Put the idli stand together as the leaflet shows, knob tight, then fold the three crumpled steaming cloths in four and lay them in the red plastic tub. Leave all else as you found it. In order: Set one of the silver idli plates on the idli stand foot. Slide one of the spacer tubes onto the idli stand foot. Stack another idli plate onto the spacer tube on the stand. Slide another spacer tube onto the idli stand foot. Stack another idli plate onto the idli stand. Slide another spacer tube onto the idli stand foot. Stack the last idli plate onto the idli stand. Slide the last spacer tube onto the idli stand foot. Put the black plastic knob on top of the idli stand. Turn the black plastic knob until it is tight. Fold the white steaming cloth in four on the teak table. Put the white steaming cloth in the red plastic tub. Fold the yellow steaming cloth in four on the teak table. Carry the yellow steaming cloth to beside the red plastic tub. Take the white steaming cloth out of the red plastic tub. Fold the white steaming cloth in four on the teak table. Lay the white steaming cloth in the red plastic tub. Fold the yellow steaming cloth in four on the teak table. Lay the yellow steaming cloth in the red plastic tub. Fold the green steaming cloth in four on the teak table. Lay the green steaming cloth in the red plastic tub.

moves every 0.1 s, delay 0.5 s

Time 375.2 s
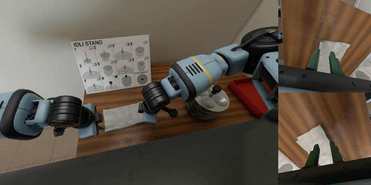C552 R511619307495599512484512402029e585539317 L458616294512598516472488595026e378551263

R505499509496517500500e505499498 L484489504498496498500
R504500507497517501503e505499498 L483490504499495498503
R504500507498518501500 L482490504500495498500
R504501507499517501500 L481490503500494499500
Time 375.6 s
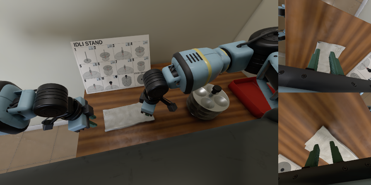C552 R513617312499600504460503408029e588539317 L451612296518598509467497594026e373548257

R503500508499517502500 L480489504500494499500
R503501507499518502500 L480490503500495499500
R504501507499517502500 L479491503501495499500
R503501506499517502500 L477491503501494499500
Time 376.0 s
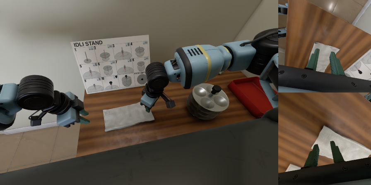C552 R515617316498600499437498423032e591540316 L444607298520597509460500592029e369546250

R503503506499518502500 L476492503501494499500
R503503506499517501503e506500498 L477492503500494500500
R503503505499515501500e504499499 L479492503500495500500
R503503504499514501500 L480493503500496499500
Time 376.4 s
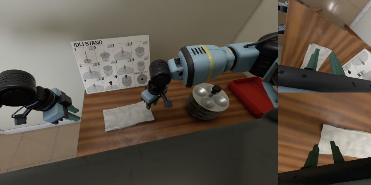C552 R517617319495600498419495442032e594541315 L435603299521597511452500588029e365544243

R502503503499511501500 L484496501500497499500
R501501502500507501500 L489497501501497500500
R501502501500504501500 L495499501
R501501500
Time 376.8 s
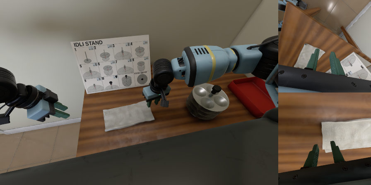C552 R518618321493600498407492465035e596542314 L425599300521597514445500583029e362542235

L500500500
hold
R499501500
R498506500
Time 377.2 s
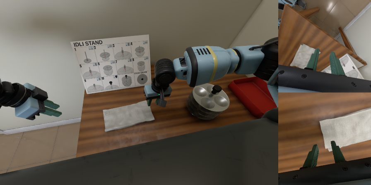C552 R519619322491600498403491477035e598543313 L420598301521597515442500581029e361542231

R497512500500500499497
R496518500
R495522500
R494525500500501500500
R495524500
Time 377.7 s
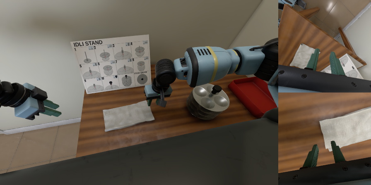C552 R519619322491600499403491477035e598544313 L420597301521597515442500581029e361542231

R496518500e492507502
R497511500 Le500496500
R498505500
hold
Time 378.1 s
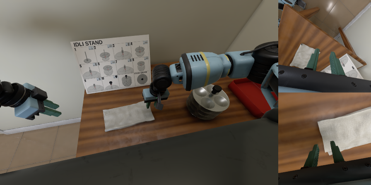C552 R517628322492600498403491477032e594549314 L420597301521597515442500581029e361542231

hold
hold
hold
R500501500
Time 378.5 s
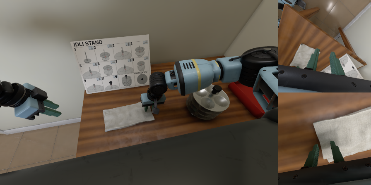C552 R515635322492600498403491478032e591551315 L420598301521597515442500581029e361541231

R500503500
R500504500
R500504500
R500504500
R500504500
R500503500
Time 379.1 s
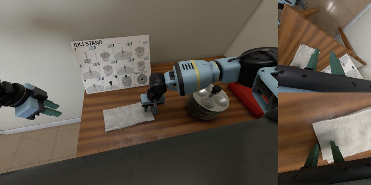C552 R515635322492600498403491478032e591552315 L420598301521597515442500581029e361541231

R499504500500501500495
hold
R497503499499500500491
R495503498
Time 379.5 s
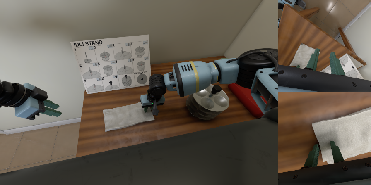C552 R515637322492600498403491478032e591553315 L420598301521597515442500581029e361541231

R494502498500499502490
R494502498500499502490
R495502498500500501495
R495502499
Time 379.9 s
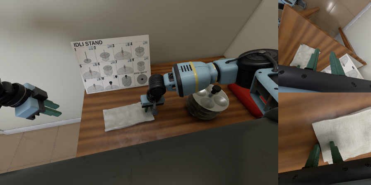C552 R515638322493600499403493479023e590553315 L420598301521597515442500581029e361541232

R497502499500500501494
R497502499500500501494
R498504499
R499504499
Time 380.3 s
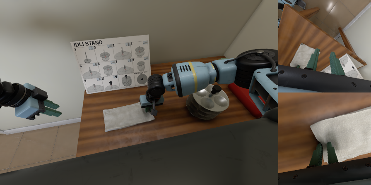C552 R514638322493600498403493478013e589553315 L420598301521597515442500581029e361541231

R498503499
hold
hold
hold
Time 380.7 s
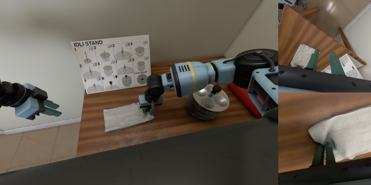C552 R512637322492600499403492478003e589553315 L420598301521597515442500581029e361541232

hold
R500499500
R500497499
R500493500
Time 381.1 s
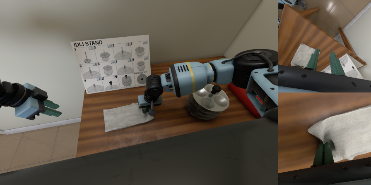C552 R512637322492600499403492478003e588553316 L420598301521597515442500581029e361541232

R501489500500500499500
R501487500
R501489500
R501492500
R500494500
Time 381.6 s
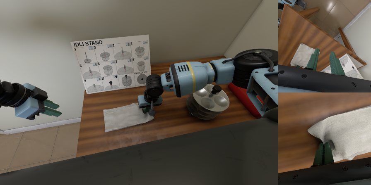C552 R512636321492600498403492478002e588553315 L420598301521597515442500581029e361541231

hold
hold
hold
R503502501500501499500
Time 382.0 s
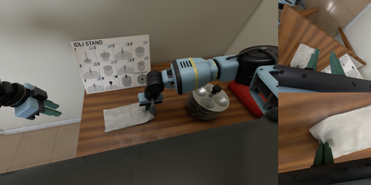C552 R512631321493600498403493478002e589550316 L420598301521597515442500581029e361541231

R505504501
R507507501500500499500
R509508502500500499500
R507506502500500499500
R504504501500500499500
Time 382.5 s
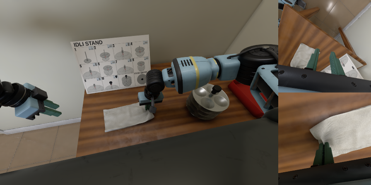C552 R512630321493600498403493478002e589550316 L420598301521597515442500581029e361541231

R502502500
hold
hold
R499500500500500500526
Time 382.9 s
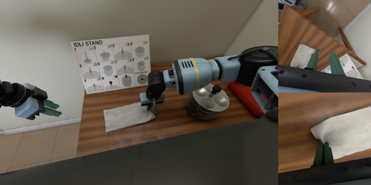C552 R516633322495600499402494479002e591551315 L420598301521597515442500581029e361541231

R497499499
hold
hold
hold
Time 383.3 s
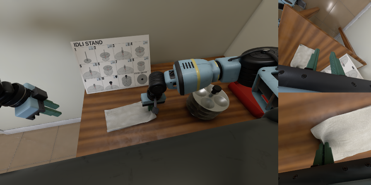C552 R516634322495600499402495479002e591551315 L420598301521597515442500581029e361541231

hold
hold
R501502501500500500503
R501503501500500500506
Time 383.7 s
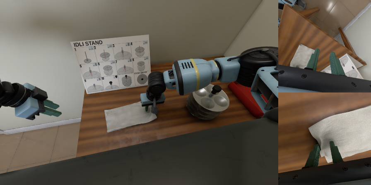C552 R516634322495600499402495479028e591551315 L420598301521597515442500581029e361541231

R501504500
R501504500501500499500
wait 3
R500501500
R500502500
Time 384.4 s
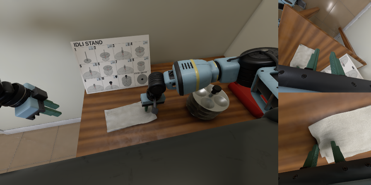C552 R516635322496600499402495479034e590552315 L420598301521597515442500581029e361541231

R500504500
R500504500
R500504500
R500504500
R500504500
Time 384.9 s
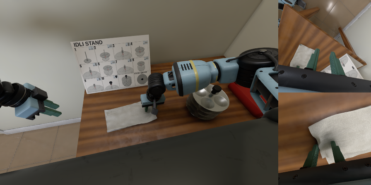C552 R516636322496600499402496479034e590552315 L420598301521597515442500581029e361541231

R500504500
R499505500500500500491
hold
R498504500499499501495
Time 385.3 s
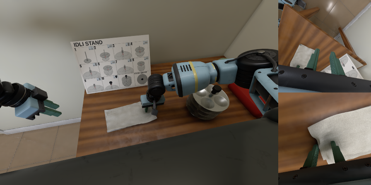C552 R516637322496600499402496479034e590553315 L420598301521597515442500581029e361541231

R497504499
R498504499500500500493
R497503499
R499504500500500500495
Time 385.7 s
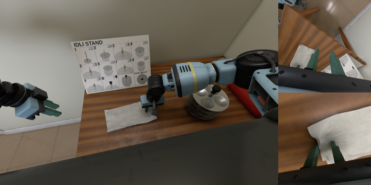C552 R516638323497600500402497479026e589554315 L420598301521597515442500581029e361541232

R498504500
R498504499500500500494
R497504499500500499494
R498504499
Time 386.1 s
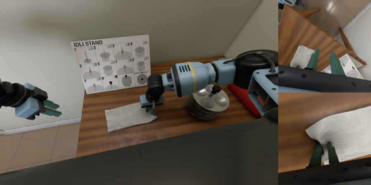C552 R515638322496600499402496478015e589554315 L420598301521597515442500581029e361541232

hold
hold
hold
R499497500
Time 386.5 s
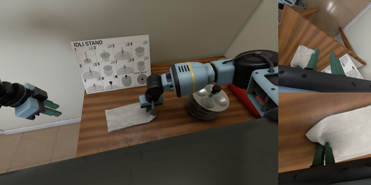C552 R514638322496600499403496478003e588554315 L420598301521597515442500581029e361541232

R498493499
R496488498
R495484498
R494481498
R493482498500500499500
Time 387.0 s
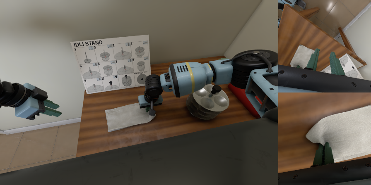C552 R514637322497600499402496478003e587554316 L420598301521597515442500581029e361541232

R490483497500500498500
R489485497500500498500
R490489498500500498500
R494493499 L500500500
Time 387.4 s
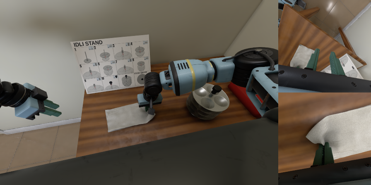C552 R512632321496600499402496478003e587551316 L420598301521597515442500581029e361541231

R497496499
hold
hold
hold
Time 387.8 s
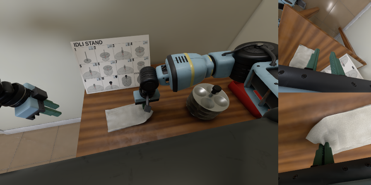C552 R508624320499600499402499478003e583548318 L420598301521597515442500581029e361541231

R496496499500499499500
R492491498501499498500e488491503
R487487497501498497500
R485486496501497496500
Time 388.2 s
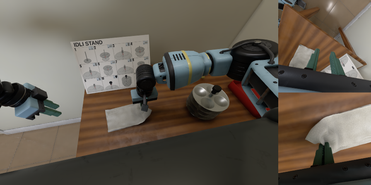C552 R506623320500600500402500478003e582547318 L420598301521597515442500581029e361541231

R483488496501497496500
R480490496501498496500
R478492495500499496500
R477494494501500496500
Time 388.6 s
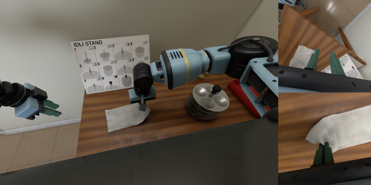C552 R503619319502600501403502476003e577544319 L420598301521597515442500581029e361541231

R477497494501500496500
R478498494501500496500
R478501494501500495500e467498496
R477504494501500495500e466500494
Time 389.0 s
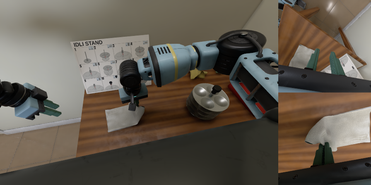C552 R495615317509600502404509473003e566542320 L420598301521597515442500581029e361541231

R478507494501500495500e468504493
R478509495501500496500e470506492
R479511495501500496500e470508490
R481511495501500496500e471508489
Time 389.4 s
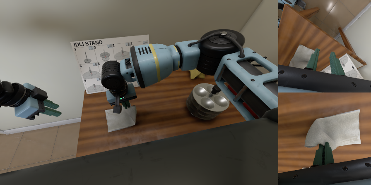C552 R485614314515599503405516474003e551542318 L420598301521597515442500581029e361541231

R482514495501500496500
R482517495501500496500
R484517496501499497500
R487519496501499497500
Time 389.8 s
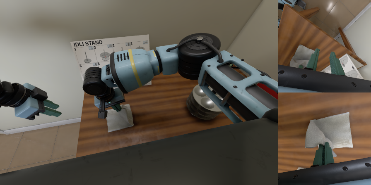C552 R475618312523597505406523474003e538544315 L420598301521597515442500581029e361541231

R489519498501500497500
R492517499
R495514499
R497510499501500500500
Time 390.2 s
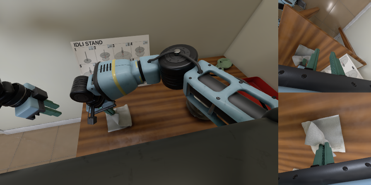C552 R467625309529596506408529474003e526549309 L420598301521597515442500581029e361541231

R498505500
hold
R500500500
hold
